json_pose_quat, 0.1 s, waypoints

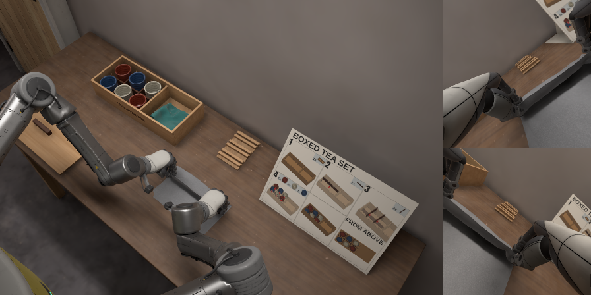R 650 -122 48, 17 -2 -99, 98 7 17, 0, tips 17 45 135, 24 55 136, 6 52 136, -11 51 132. L 647 91 48, 16 -1 -99, -99 4 -16, 0, tips 18 -45 135, 27 -56 136, 6 -54 135, -11 -52 131. Base. Camera 224 -554 1300, 41 38 -83, 66 -75 -2
{"right": {"position": [0.650, -0.122, 0.048], "rotation": [0.069, 0.680, 0.728, 0.050], "gripper": 0.000, "thumb": [0.017, 0.045, 0.135], "index": [0.024, 0.055, 0.136], "middle": [0.006, 0.052, 0.136], "ring": [-0.011, 0.051, 0.132]}, "left": {"position": [0.647, 0.091, 0.048], "rotation": [0.057, -0.689, 0.720, -0.058], "gripper": 0.000, "thumb": [0.018, -0.045, 0.135], "index": [0.027, -0.056, 0.136], "middle": [0.006, -0.054, 0.135], "ring": [-0.011, -0.052, 0.131]}, "base": [0.000, 0.000, 0.000]}

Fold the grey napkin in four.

{"right": {"position": [0.624, -0.121, 0.046], "rotation": [0.082, 0.679, 0.726, 0.065], "gripper": 0.001, "thumb": [0.019, 0.061, 0.129], "index": [0.022, 0.045, 0.132], "middle": [0.006, 0.046, 0.133], "ring": [-0.011, 0.052, 0.131]}, "left": {"position": [0.621, 0.093, 0.046], "rotation": [0.073, -0.688, 0.719, -0.072], "thumb": [0.019, -0.062, 0.129], "index": [0.023, -0.044, 0.131], "middle": [0.006, -0.050, 0.133]}, "base": [-0.001, -0.001, 0.000]}
